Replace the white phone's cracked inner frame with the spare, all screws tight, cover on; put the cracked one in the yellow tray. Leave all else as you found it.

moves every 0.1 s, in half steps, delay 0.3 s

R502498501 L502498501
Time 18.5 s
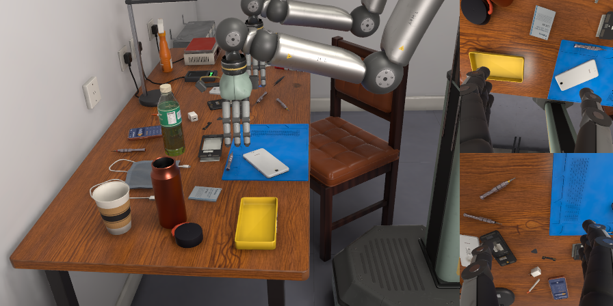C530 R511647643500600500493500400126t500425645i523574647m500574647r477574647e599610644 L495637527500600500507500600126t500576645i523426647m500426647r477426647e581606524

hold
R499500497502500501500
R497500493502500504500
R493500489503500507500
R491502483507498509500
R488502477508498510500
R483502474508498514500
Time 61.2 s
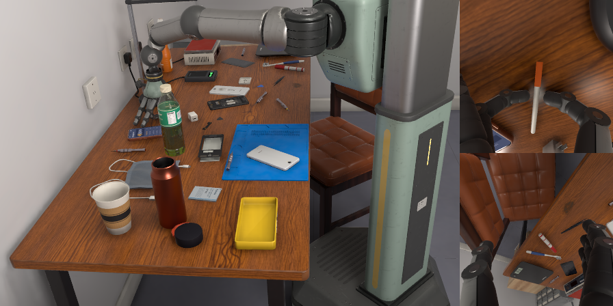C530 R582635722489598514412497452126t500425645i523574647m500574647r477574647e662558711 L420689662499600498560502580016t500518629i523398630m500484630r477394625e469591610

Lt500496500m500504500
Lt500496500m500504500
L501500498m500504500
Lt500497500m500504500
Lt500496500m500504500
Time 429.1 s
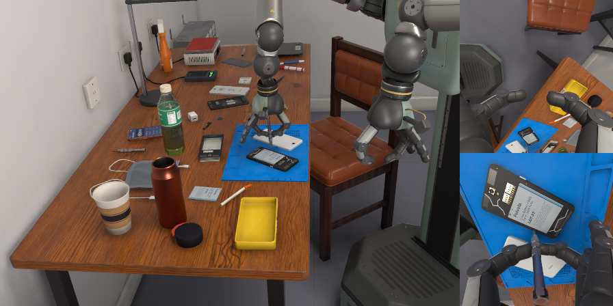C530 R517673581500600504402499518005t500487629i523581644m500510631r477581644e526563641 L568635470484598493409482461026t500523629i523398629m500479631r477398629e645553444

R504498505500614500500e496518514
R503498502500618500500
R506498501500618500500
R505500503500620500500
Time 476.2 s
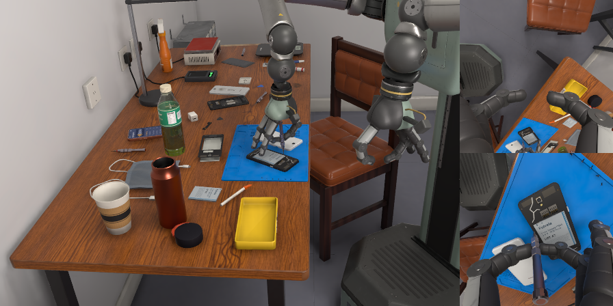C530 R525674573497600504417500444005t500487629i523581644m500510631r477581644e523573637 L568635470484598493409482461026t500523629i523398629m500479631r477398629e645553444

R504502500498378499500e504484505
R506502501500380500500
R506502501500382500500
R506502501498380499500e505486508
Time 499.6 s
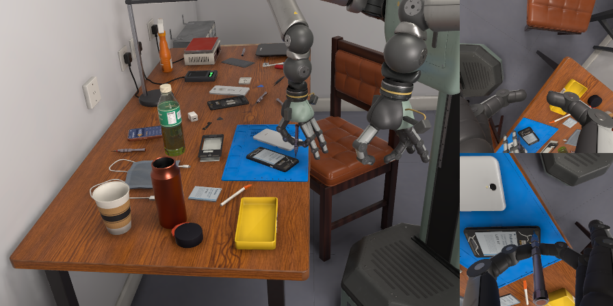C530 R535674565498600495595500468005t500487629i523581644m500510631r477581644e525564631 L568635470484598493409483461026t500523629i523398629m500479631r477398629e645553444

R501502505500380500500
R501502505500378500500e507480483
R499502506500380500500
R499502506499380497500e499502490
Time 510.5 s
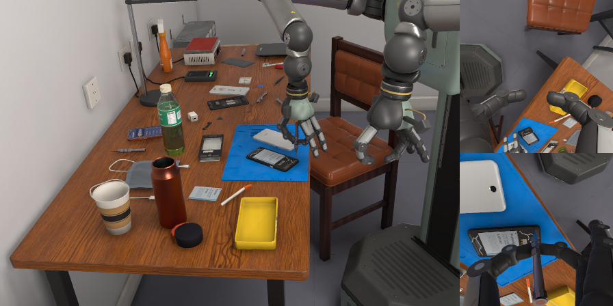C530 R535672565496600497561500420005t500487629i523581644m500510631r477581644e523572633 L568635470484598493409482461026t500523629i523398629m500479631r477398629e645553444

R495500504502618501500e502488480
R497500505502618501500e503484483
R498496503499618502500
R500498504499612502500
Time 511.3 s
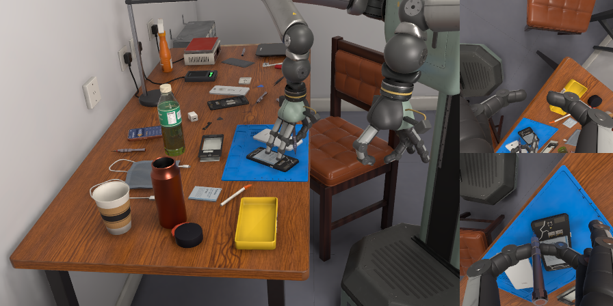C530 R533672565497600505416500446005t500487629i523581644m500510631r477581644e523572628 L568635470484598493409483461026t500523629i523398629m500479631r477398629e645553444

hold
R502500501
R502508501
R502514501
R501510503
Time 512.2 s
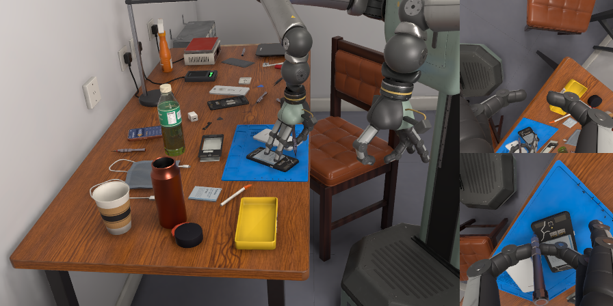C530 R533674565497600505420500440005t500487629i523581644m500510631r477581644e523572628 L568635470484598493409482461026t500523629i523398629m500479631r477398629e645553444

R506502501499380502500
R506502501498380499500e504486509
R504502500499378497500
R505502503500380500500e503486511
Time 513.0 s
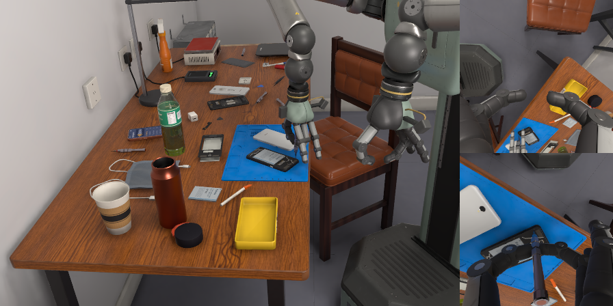C530 R535674565495600497564501423005t500487629i523581644m500510631r477581644e525565630 L568635470484598493409482461026t500523629i523398629m500479631r477398629e645553444

R503502507498382499500e506482501
R501502505498378499500
R503502507500378500500
R500502507500380500500
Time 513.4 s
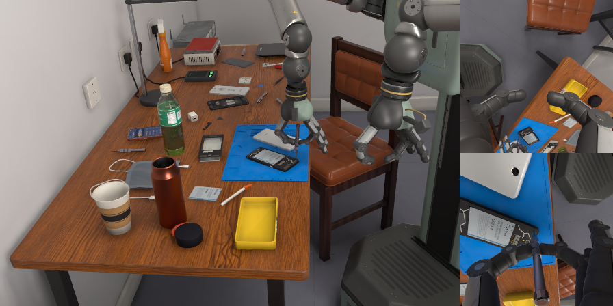C530 R535674566501600494599500512005t500487629i523581644m500510631r477581644e526562632 L568635470484598493409482461026t500523629i523398629m500479631r477398629e645553444

R499502506498380499500e508480482
R499502506498380499500e501500487
R500502504500382500500e491524495
R498502503500380500500
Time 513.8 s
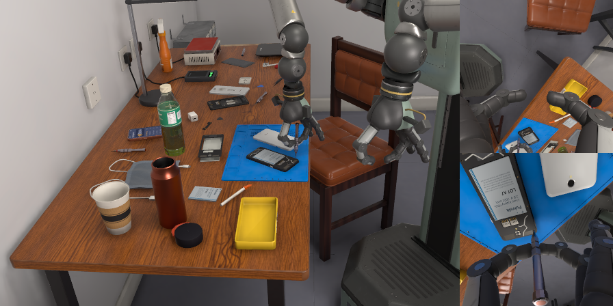C530 R535674566505600497552500585005t500487629i523581644m500510631r477581644e527558630 L568635470484598493409482461026t500523629i523398629m500479631r477398629e645553444

R498504503500380500500e496514484
R499502502500382500500
R496502502501382498500
R497502501501380498500e501502479
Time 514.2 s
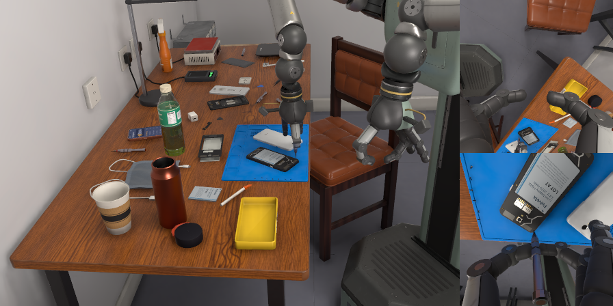C530 R535674567505600501477500597005t500487629i523581644m500510631r477581644e526560628 L568635470484598493409482461026t500523629i523398629m500479631r477398629e645553444

R498502499500380500500
R498502499498382499500
R500502500500388500500
R502502501500432500500
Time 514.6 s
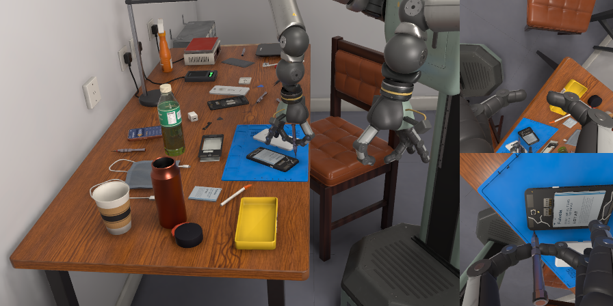C530 R534674566502600506406500533005t500487629i523581644m500510631r477581644e527559624 L568635470484598493409483461026t500523629i523398629m500479631r477398629e645553444

R501502503500474500500
hold
hold
hold
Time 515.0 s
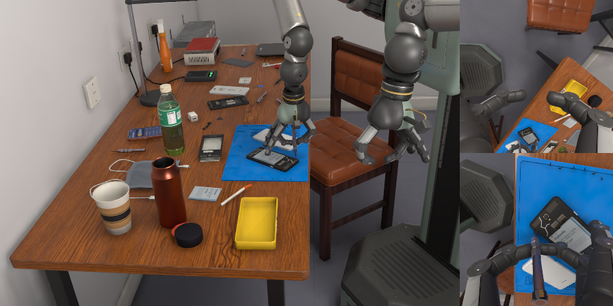C530 R533674566499600506400500491005t500487629i523581644m500510631r477581644e528556621 L568635470484598493409482461026t500523629i523398629m500479631r477398629e645553444

R501494503
R501486503500510500500
R501488503500550500500e498500508
R502494504500594500500e492514514
R504498505500616500500
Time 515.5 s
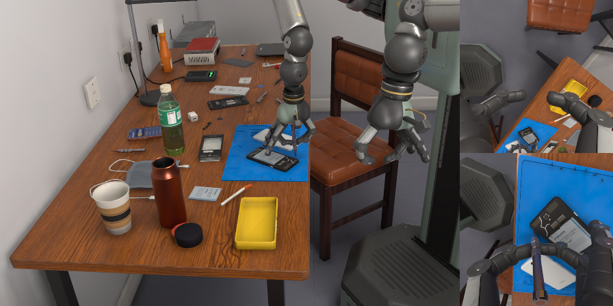C530 R533673566499600506400500492005t500487629i523581644m500510631r477581644e529556621 L568635470484598493409483461026t500523629i523398629m500479631r477398629e645553444

R503500507500620500500
R504498505501618503500
R505498503502618501500e491524523
R506498501500616500500
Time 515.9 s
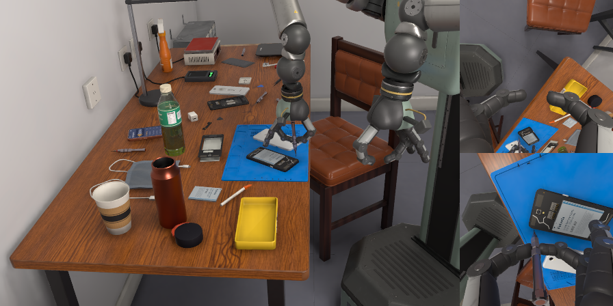C530 R534672567504600505418500558005t500487629i523581644m500510631r477581644e526560627 L568635470484598493409482461026t500523629i523398629m500479631r477398629e645553444

R506498501500618500500
R506500501500618500500e494522522
R504500500502620501500
R505498499502620501500
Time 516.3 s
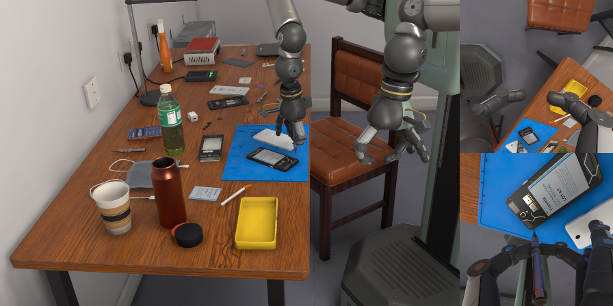C530 R535672567506600500492500600005t500487629i523581644m500510631r477581644e525566633 L568635470484598493409483461026t500523629i523398629m500479631r477398629e645553444

R504498498500620500500
R502500497500618500500e497516505
R501500498502618501500
R502498497502618501500
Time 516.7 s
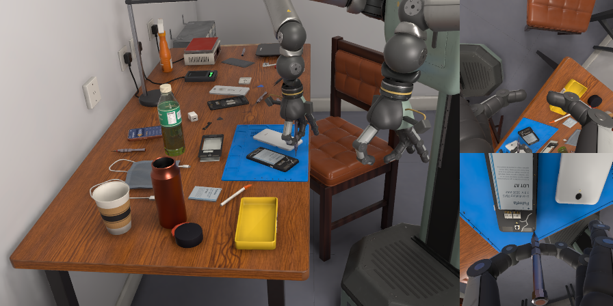C530 R535672566504600496574500568005t500487629i523581644m500510631r477581644e524571637 L568635470484598493409482461026t500523629i523398629m500479631r477398629e645553444

R502498497500618500500
R499498497499618502500e498512487
R498500499502618501500e499498483
R498498499500618500500e503484476
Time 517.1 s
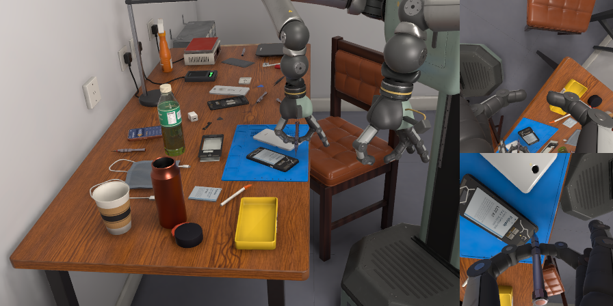C530 R535672565499600494597500475005t500487629i523581644m500510631r477581644e523574636 L568635470484598493409483461026t500523629i523398629m500479631r477398629e645553444

R497498501500620500500e505482473
R497498501500618500500e504480477
R496498502500618500500
R496498502502618501500e502486480
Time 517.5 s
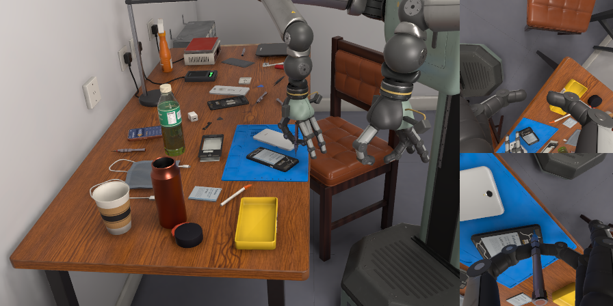C530 R535672565495600497551500414005t500487629i523581644m500510631r477581644e523571632 L568635470484598493409482461026t500523629i523398629m500479631r477398629e645553444

R497500505502620501500e503486479
R500498504502618501500
R500500504499610502500e497516498
R500500504499570502500
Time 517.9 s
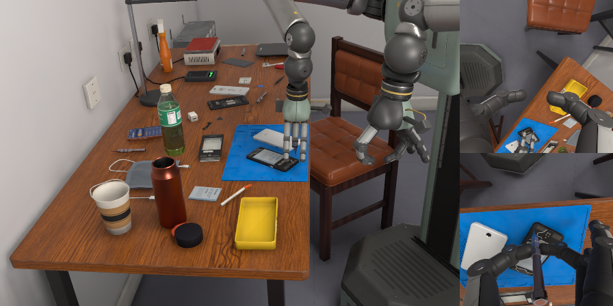C530 R533672565495600503455500411005t500487629i523581644m500510631r477581644e524569627 L568635470484598493409482461026t500523629i523398629m500479631r477398629e645553444

R500498504500526500500
hold
hold
R502508501
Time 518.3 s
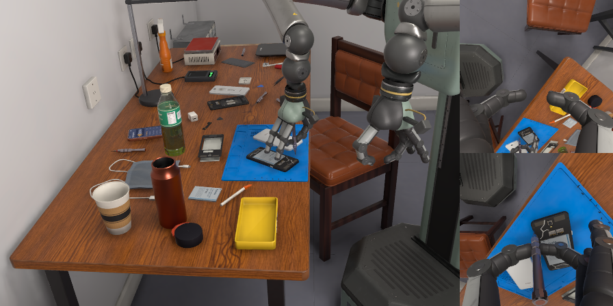C530 R533672566497600505416500446005t500487629i523581644m500510631r477581644e523571627 L568635470484598493409483461026t500523629i523398629m500479631r477398629e645553444

R502516501
R501512503
R501502503500492500500
R502502501500450500500
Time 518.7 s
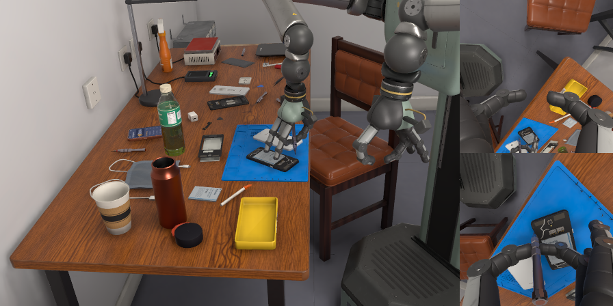C530 R533673566497600505416500446005t500487629i523581644m500510631r477581644e523572627 L568635470484598493409482461026t500523629i523398629m500479631r477398629e645553444

R503502499498406499500e504486498
R505502499498386499500
R506502501500380500500
R506502501500378500500e503484507
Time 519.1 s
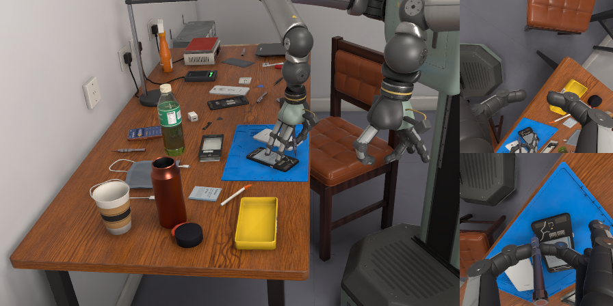C530 R533674565496600505432500427005t500487629i523581644m500510631r477581644e523570627 L568635470484598493409482461026t500523629i523398629m500479631r477398629e645553444

R506502501498380499500
R505502503498380499500e505486512
R505502503498380499500
R504502505498380499500e505488508
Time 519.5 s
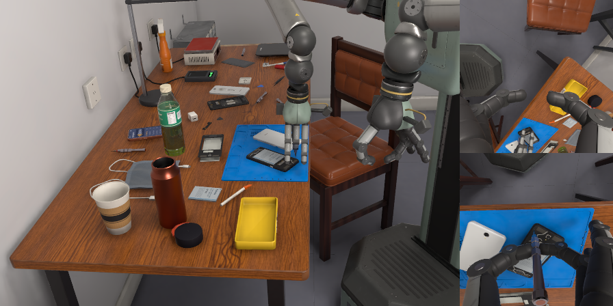C530 R534674565494600499525500403005t500487629i523581644m500510631r477581644e524567629 L568635470484598493409482461026t500523629i523398629m500479631r477398629e645553444

R504502505500380500500
R506502506500378500500
R503502507498380499500e505486503
R501502505498380499500
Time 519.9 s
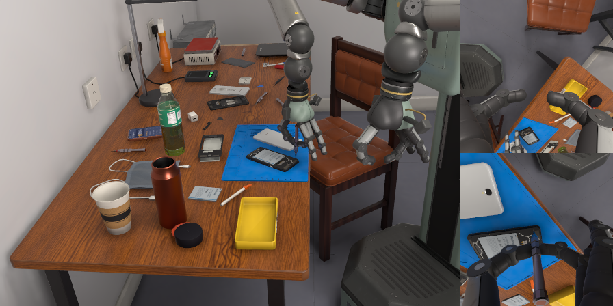C530 R535674565497600495585500448005t500487629i523581644m500510631r477581644e525563631 L568635470484598493409482461026t500523629i523398629m500479631r477398629e645553444

R503502507498380499500
R500502507500378500500e507480488
R499502506500380500500
R500502504500380500500e499500490
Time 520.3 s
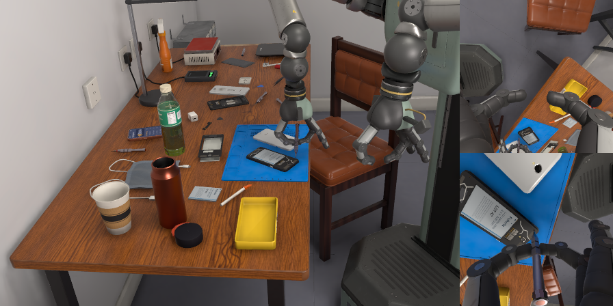C530 R535674566502600494594500534005t500487629i523581644m500510631r477581644e526560631 L568635470484598493409482461026t500523629i523398629m500479631r477398629e645553444

R500502504498380499500e491526495
R497502505498382499500e492522493
R496502502500382500500e496512484
R497502501500378500500
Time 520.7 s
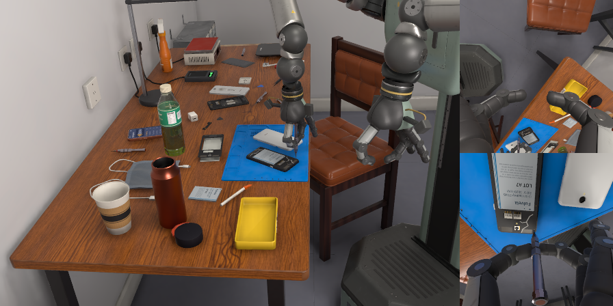C530 R535674566505600498532500595005t500487629i523581644m500510631r477581644e527559629 L568635470484598493409482461026t500523629i523398629m500479631r477398629e645553444

R499502502500380500500e501504479
R497502501500380500500
R498502499500382500500
R498502499500380500500
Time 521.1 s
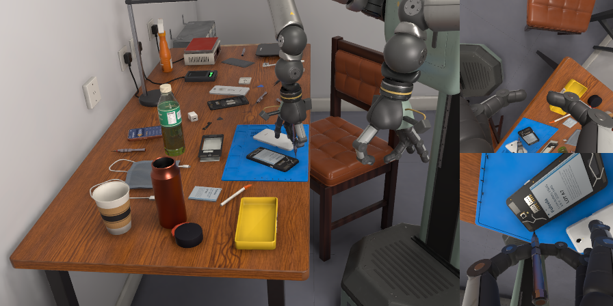C530 R534674567504600504437500578005t500487629i523581644m500510631r477581644e527560626 L568635470484598493409483461026t500523629i523398629m500479631r477398629e645553444

R500502500500388500500
R500502500500428500500
R502502501500474500500
R501502503
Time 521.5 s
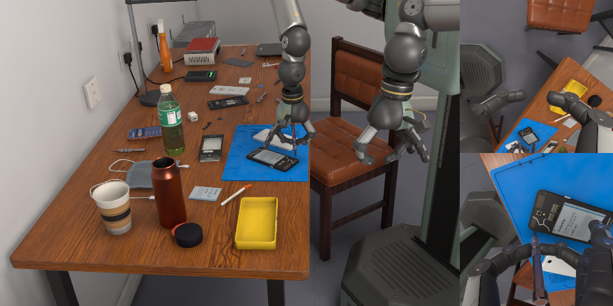C530 R533674566500600506400500503005t500487629i523581644m500510631r477581644e529556621 L568635470484598493409482461026t500523629i523398629m500479631r477398629e645553444

hold
hold
R501494503
R501486503500508500500
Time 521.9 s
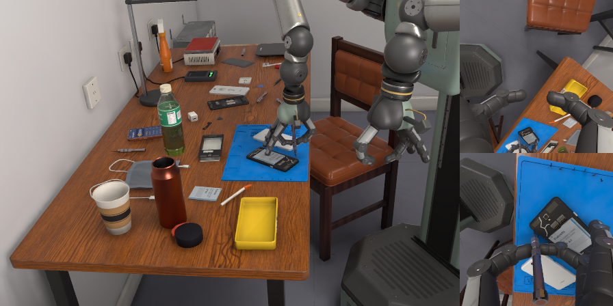C530 R533674566499600506400500492005t500487629i523581644m500510631r477581644e529555620 L568635470484598493409482461026t500523629i523398629m500479631r477398629e645553444

R501488503500550500500
R502494504500594500500
R504498505500614500500e487524522
R504500505500618500500
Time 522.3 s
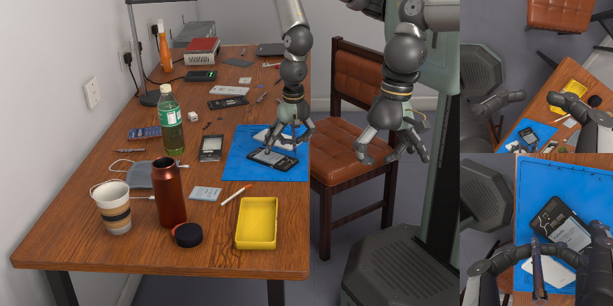C530 R533672566500600506400500499005t500487629i523581644m500510631r477581644e529555622 L568635470484598493409483461026t500523629i523398629m500479631r477398629e645553444

R504498505500620500500
R507500504500620500500
R505498503502618501500e493522524
R506498501502618501500
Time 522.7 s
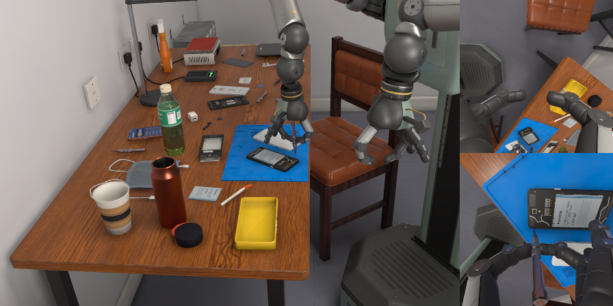C530 R534672567505600504433500574005t500487629i523581644m500510631r477581644e526561628 L568635470484598493409482461026t500523629i523398629m500479631r477398629e645553444

R505498499502618501500
R504500500500618500500e494524518
R504500500500618500500
R504500498499620502500
